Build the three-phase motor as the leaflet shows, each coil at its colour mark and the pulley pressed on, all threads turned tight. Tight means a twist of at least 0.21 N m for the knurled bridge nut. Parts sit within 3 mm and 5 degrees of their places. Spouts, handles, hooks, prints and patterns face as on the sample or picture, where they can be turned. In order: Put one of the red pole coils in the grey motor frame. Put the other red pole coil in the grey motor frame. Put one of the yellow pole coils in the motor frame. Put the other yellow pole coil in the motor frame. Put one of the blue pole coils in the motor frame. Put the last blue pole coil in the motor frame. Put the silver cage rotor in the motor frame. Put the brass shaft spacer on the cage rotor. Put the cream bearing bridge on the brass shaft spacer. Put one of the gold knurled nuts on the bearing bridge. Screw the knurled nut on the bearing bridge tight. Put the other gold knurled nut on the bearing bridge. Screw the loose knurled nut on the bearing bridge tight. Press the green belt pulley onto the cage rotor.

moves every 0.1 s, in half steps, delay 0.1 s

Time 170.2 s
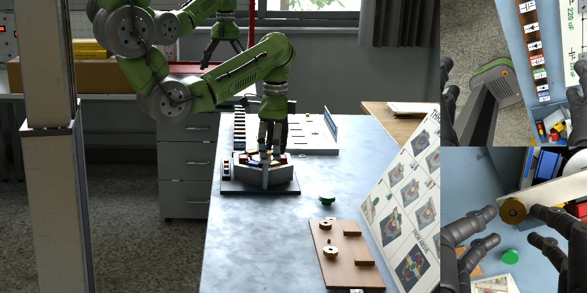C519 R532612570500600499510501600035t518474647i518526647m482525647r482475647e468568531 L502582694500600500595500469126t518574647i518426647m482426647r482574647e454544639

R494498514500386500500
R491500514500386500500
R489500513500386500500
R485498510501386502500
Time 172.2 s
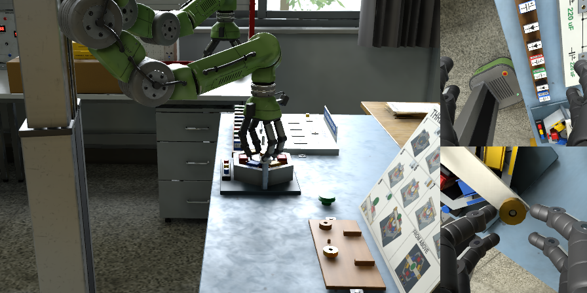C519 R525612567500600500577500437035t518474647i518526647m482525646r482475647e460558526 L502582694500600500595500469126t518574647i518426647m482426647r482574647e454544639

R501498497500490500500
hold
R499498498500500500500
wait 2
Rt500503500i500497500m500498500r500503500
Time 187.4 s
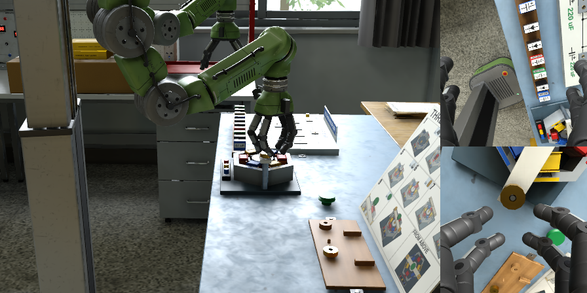C519 R534608561500600500584500555047t518469646i518531646m482524647r482476646e468569529 L502582694500600500595500469126t518574647i518426647m482426647r482574647e454544639

R548504429500440500500t501502500i500497500
R552510423500420500500t500503500
R546512425499410498500t500502500
R539512429499408498500
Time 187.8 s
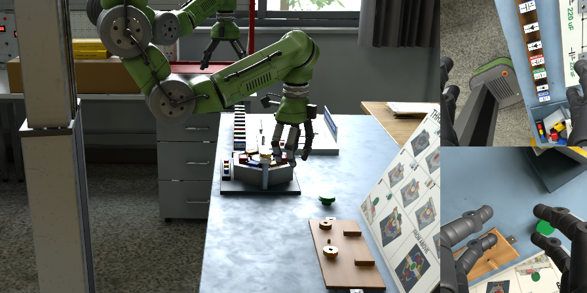C519 R544610546499600500542500591042t518471646i518529646m482528647r482472646e472567527 L502582694500600500595500469126t518574647i518426647m482426647r482574647e454544639

R531512431499406498500
R524514430499406498500
R520516431499406498500
R517518430499406498500
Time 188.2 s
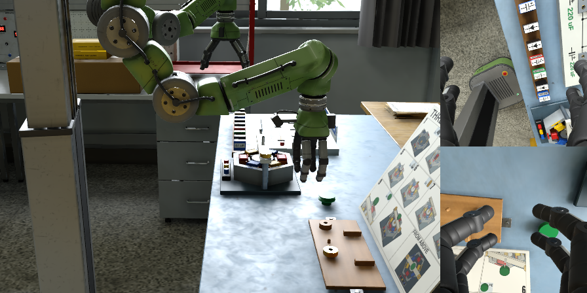C519 R551613531500600500473499596041t518472646i518529646m482528647r482472646e475566524 L502582694500600500595500469126t518574647i518426647m482426647r482574647e454544639

R514518429499408498500
R511520426499408498500
R508522421499410498500
R506522418499414498500
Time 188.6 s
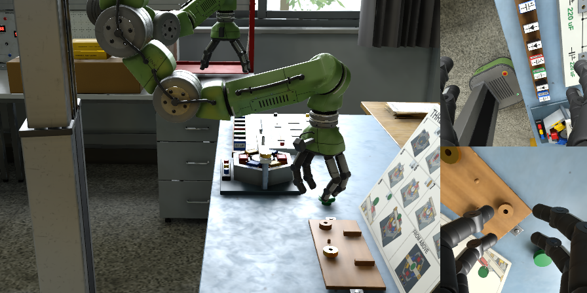C519 R554618514500600501418500557041t518472646i518529646m482528647r482472646e477565521 L502582694500600500595500469126t518574647i518426647m482426647r482574647e454544639

R501522422497426499500
R499522430497442499500
R499518439500464500500
R498514449500484500500
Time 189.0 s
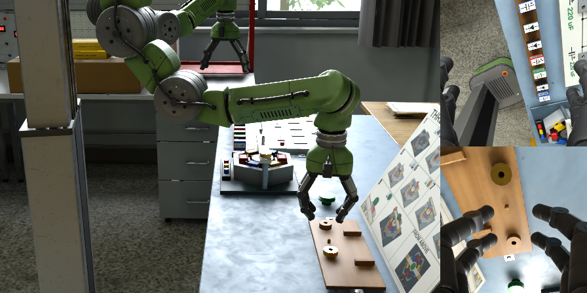C519 R554623499500600501401499516041t518472646i518529646m482528647r482472646e480564517 L502582694500600500595500469126t518574647i518426647m482426647r482574647e454544639

R498510462
R498506474
R497504486
hold
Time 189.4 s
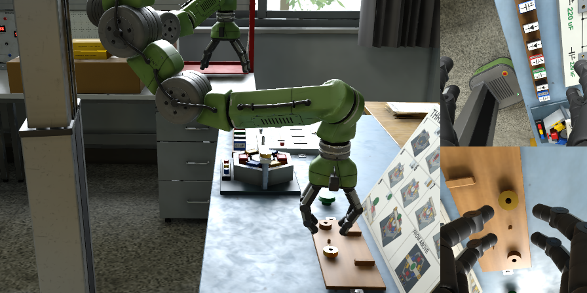C519 R554625493500600501401500514041t518472646i518529646m482528647r482472646e481564515 L502582694500600500595500469126t518574647i518426647m482426647r482574647e454544639

hold
hold
hold
R505516502499498498500t500501500i500499500m500498500r500501500
R509534504t500506499i500492498m500491498r500508498
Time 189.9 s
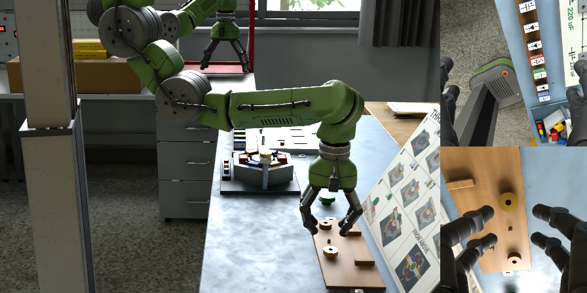C519 R555626493500600500401500514041t518472646i518528646m482528647r482472646e481564515 L502582694500600500595500469126t518574647i518426647m482426647r482574647e454544639

R508540502500498500500t500501500i500499500m500499500r500501500
R505538502500498500500
R503530501
R498520501499500498500
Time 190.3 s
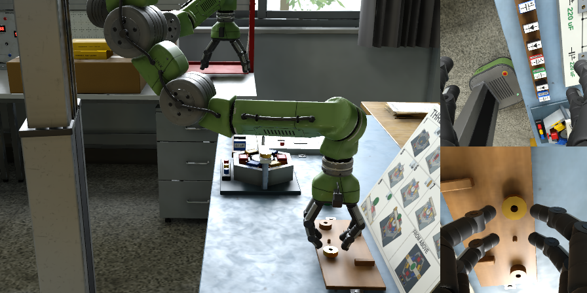C519 R556635493500600500401500513038t518473646i518527646m482526647r482474646e483565515 L502582694500600500595500469126t518574647i518426647m482426647r482574647e454544639

R497508499
hold
hold
hold
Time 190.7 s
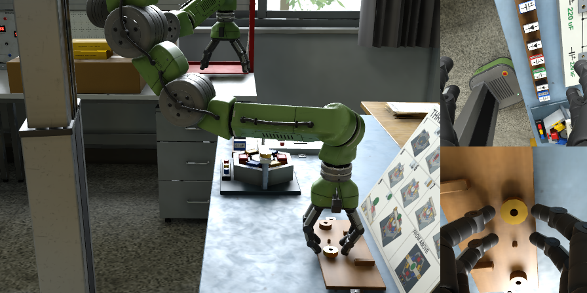C519 R556636493500600500401500513038t518473646i518527646m482527647r482473646e482565515 L502582694500600500595500469126t518574647i518426647m482426647r482574647e454544639

Rt500502500i500498500m500497500r500502500
Rt500508500i500492500m500491500r500508500
Rt500512500i500489500m500489500r500511500
Rt500502499i500496499m500496499r500504499
Rt500505498i500490497m500490497r500509497
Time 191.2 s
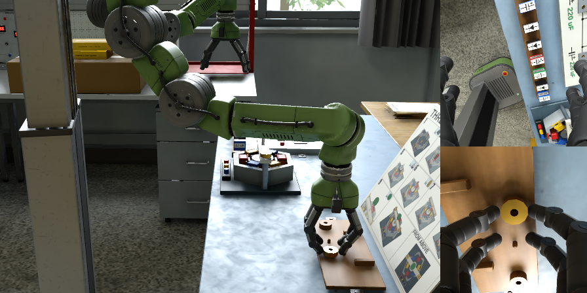C519 R556636493500600500401500513025t518480647i518521647m482518647r482481646e482565515 L502582694500600500595500469126t518574647i518426647m482426647r482574647e454544639

Rt500511495i500482493m500484493r500515494
Rt500516494i500479491m500481491r500519492
Rt500515494i500480492m500487494r500513494
Rt500517494i500478491m500491496r500509496
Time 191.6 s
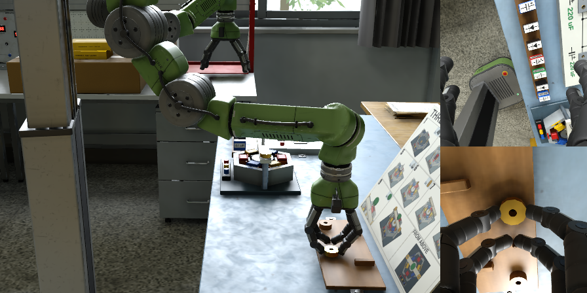C519 R556636493500600500401500513022t518481646i518519646m482505641r482493641e482565515 L502582694500600500595500469126t518574647i518426647m482426647r482574647e454544639

Ri500478492m500491497r500509497
hold
R498496501
R498480505
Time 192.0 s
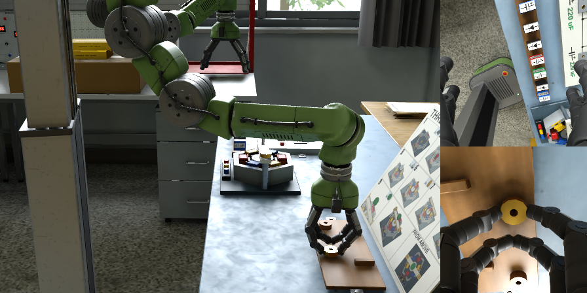C519 R556636493500600500401500513022t518482646i518520646m482505642r482494642e482565515 L502582694500600500595500469126t518574647i518426647m482426647r482574647e454544639

R498462517500498500500
R494452548500490500500
R491454580500478500500
R488460601500456500500t500515494i500476490
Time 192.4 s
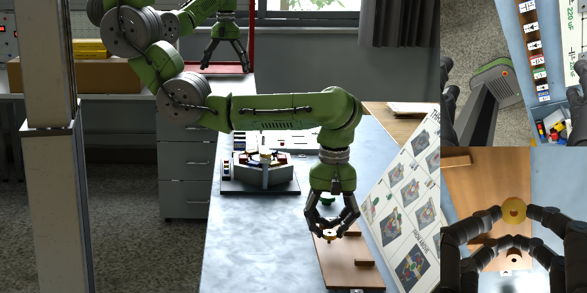C519 R555627503501600499400501505022t518482646i518520646m482505642r482494642e479565518 L502582694500600500595500469126t518574647i518426647m482426647r482574647e454544639

R487464611501434502500
R488468613501420502500
R490470612500412500500
R490472605500406500500
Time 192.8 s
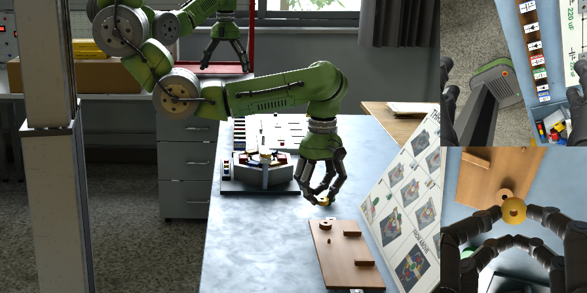C519 R553620528501600499414500450022t518482646i518520646m482505642r482494642e476563524 L502582694500600500595500469126t518574647i518426647m482426647r482574647e454544639

R490472600501406502500
R488474597501406502500
R489474594503406501500
R487476591503406501500
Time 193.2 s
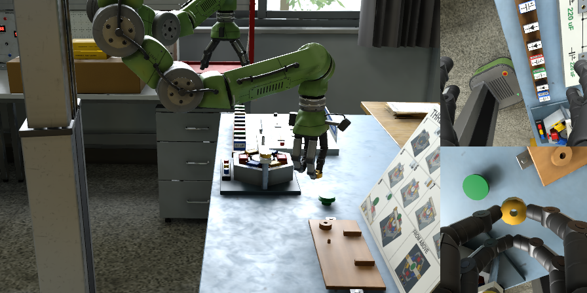C519 R551614550501600499468499405022t518482646i518520646m482505642r482494642e477561529 L502582694500600500595500469126t518574647i518426647m482426647r482574647e454544639

R486476589501406502500
R485476590500406500500
R482476594502406499500
R478476594503406501500
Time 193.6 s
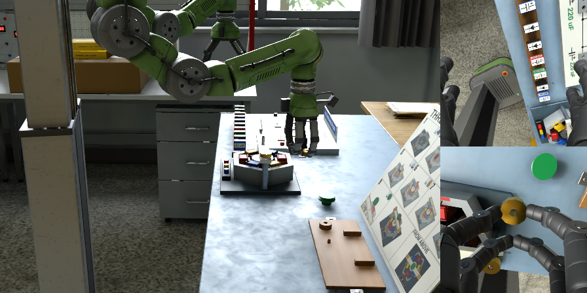C519 R548609570501600499538499407022t518482646i518520646m482505642r482494642e479557536 L502582694500600500595500469126t518574647i518426647m482426647r482574647e454544639

R474476596501406502500
R469476598501408502500
R462478602501410502500
R454480601503418501500
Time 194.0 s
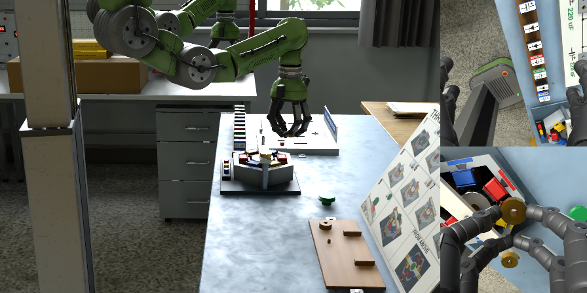C519 R541604593500600499589500454022t518482646i518520646m482505642r482494642e482551545 L502582694500600500595500469126t518574647i518426647m482426647r482574647e454544639

R448484594503430501500
R447492583503450501500
R453502573502468499500
R467514552502486499500
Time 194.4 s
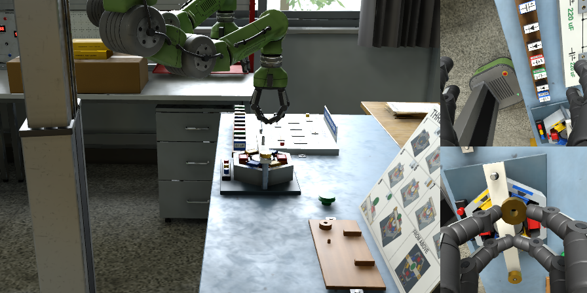C519 R530603612500600499600500493022t518482646i518520646m482505642r482494642e481548554 L502582694500600500595500469126t518574647i518426647m482426647r482574647e454544639

R479524532
R489526513
R496520500
R498510496
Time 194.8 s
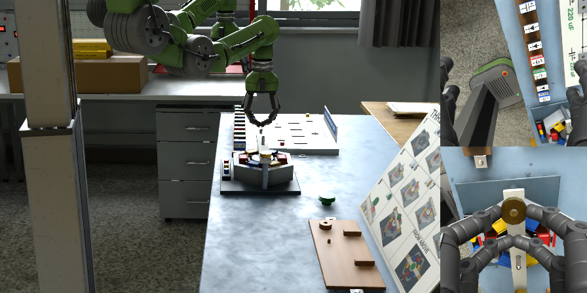C519 R527608617500600500600500495022t518482646i518520646m482505642r482494642e480550556 L502582694500600500595500469126t518574647i518426647m482426647r482574647e454544639

hold
hold
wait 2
R498500496
R498504496501500502500
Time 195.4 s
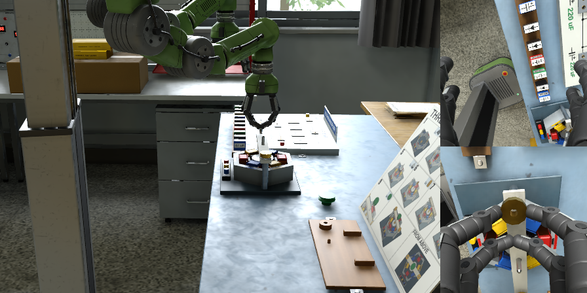C519 R527609617500600500600500494022t518482646i518520646m482505642r482494642e480550555 L502582694500600500595500469126t518574647i518426647m482426647r482574647e454544639

R498508496
R498506496
R499506498
R499506498
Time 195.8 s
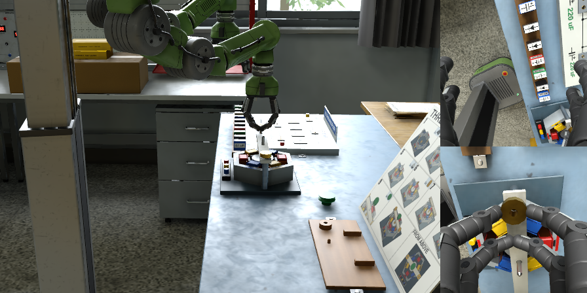C519 R527610616499600500600501494022t518482646i518520646m482505642r482494642e480551555 L502582694500600500595500469126t518574647i518426647m482426647r482574647e454544639

R499506498
R498506496
R498504496
hold
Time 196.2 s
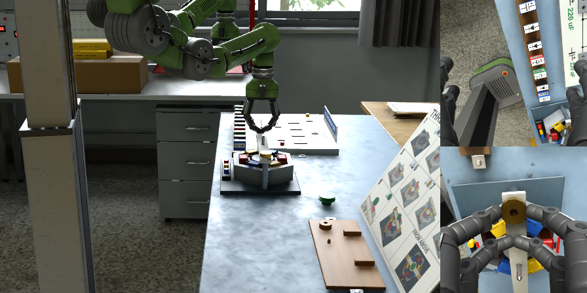C519 R528612616499600500600501494022t518482646i518519646m482505642r482494642e480551555 L502582694500600500595500469126t518574647i518426647m482426647r482574647e454544639

hold
R495500498500514500500
R493500499500534500500
R491500500500556500500
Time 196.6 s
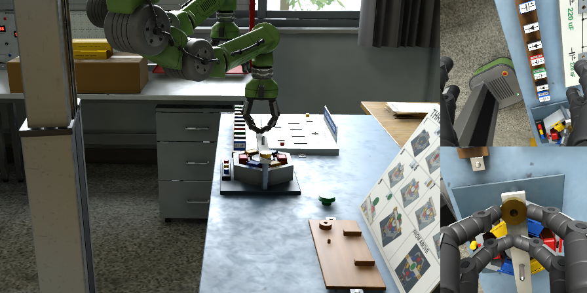C519 R527612617500600501598501482022t518482646i518519646m482505642r482494642e480552555 L502582694500600500595500469126t518574647i518426647m482426647r482574647e454544639

R488500502500576500500
R487498505498596501500
R487498509498610501500
R489498513500616500500
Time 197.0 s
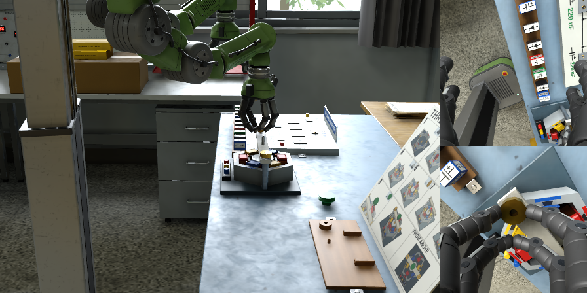C519 R524612618499600500565500424022t518481646i518519646m482505642r482494642e479553556 L502582694500600500595500469126t518574647i518426647m482426647r482574647e454544639

R491498514500616500500
R496498514500618500500
R499498514500616500500
R503498514500616500500
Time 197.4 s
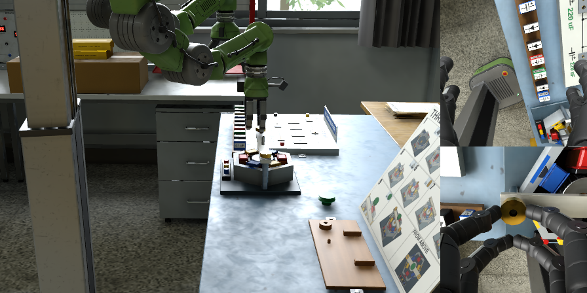C519 R523612622499600500482500402022t518481646i518519646m482505642r482494642e479555558 L502582694500600500595500469126t518574647i518426647m482426647r482574647e454544639

R507498512500618500500
R510498510500618500500
R514498509500616500500
R514498506500616500500
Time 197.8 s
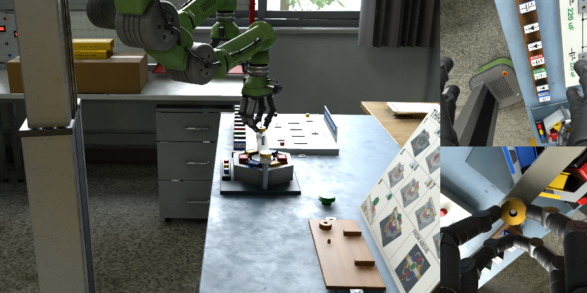C519 R526612625499600500413500451022t518481646i518519646m482505642r482494642e482554561 L502582694500600500595500469126t518574647i518426647m482426647r482574647e454544639

R516498500500618500500
R516498496500618500500
R517498493500618500500
R515498490500616500500
